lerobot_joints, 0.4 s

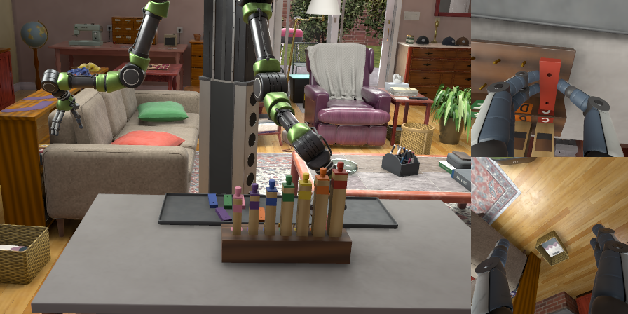R joints 55 12 78 -35 -112 -62, 275 -598 115, 0 0 -100, 100 0 0, 126, tips 0 -75 146, 12 74 147, -12 74 147. L joints 50 26 50 -40 -65 -91, 403 688 68, 9 4 -99, -55 84 -2, 22, tips 0 19 144, 12 -21 146, -12 -20 146. Torso joints 786. Base. Camera 1790 1198 722, -81 -49 -31, -53 85 3
{"right_j1.pos": 55.1, "right_j2.pos": 12.5, "right_j3.pos": 78.4, "right_j4.pos": -34.7, "right_j5.pos": -112.4, "right_j6.pos": -62.5, "right_grip.pos": 100, "right_thumb_x.pos": 0.0, "right_thumb_y.pos": -74.8, "right_thumb_z.pos": 145.6, "right_index_x.pos": 11.5, "right_index_y.pos": 73.6, "right_index_z.pos": 146.7, "right_middle_x.pos": -11.5, "right_middle_y.pos": 73.6, "right_middle_z.pos": 146.7, "left_j1.pos": 49.7, "left_j2.pos": 26.3, "left_j3.pos": 50.2, "left_j4.pos": -39.7, "left_j5.pos": -64.8, "left_j6.pos": -90.6, "left_grip.pos": 18, "left_thumb_x.pos": 0.0, "left_thumb_y.pos": 18.8, "left_thumb_z.pos": 144.2, "left_index_x.pos": 11.5, "left_index_y.pos": -20.9, "left_index_z.pos": 145.9, "left_middle_x.pos": -11.5, "left_middle_y.pos": -20.2, "left_middle_z.pos": 146.3, "t1.pos": 786.3, "forward.pos": 0.0, "left.pos": 0.0, "turn_left.pos": 0.0}

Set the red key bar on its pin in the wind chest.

{"right_j1.pos": 55.1, "right_j2.pos": 12.5, "right_j3.pos": 78.4, "right_j4.pos": -34.7, "right_j5.pos": -112.4, "right_j6.pos": -62.5, "right_grip.pos": 100, "right_thumb_x.pos": 0.0, "right_thumb_y.pos": -74.8, "right_thumb_z.pos": 145.6, "right_index_x.pos": 11.5, "right_index_y.pos": 73.6, "right_index_z.pos": 146.8, "right_middle_x.pos": -11.5, "right_middle_y.pos": 73.6, "right_middle_z.pos": 146.8, "left_j1.pos": 50.3, "left_j2.pos": 27.8, "left_j3.pos": 44.9, "left_j4.pos": -39.1, "left_j5.pos": -61.0, "left_j6.pos": -89.5, "left_grip.pos": 6, "left_thumb_x.pos": 0.0, "left_thumb_y.pos": 1.9, "left_thumb_z.pos": 137.9, "left_index_x.pos": 11.5, "left_index_y.pos": -7.4, "left_index_z.pos": 141.0, "left_middle_x.pos": -11.5, "left_middle_y.pos": -4.5, "left_middle_z.pos": 140.5, "t1.pos": 786.3, "forward.pos": 0.0, "left.pos": -0.1, "turn_left.pos": 0.0}
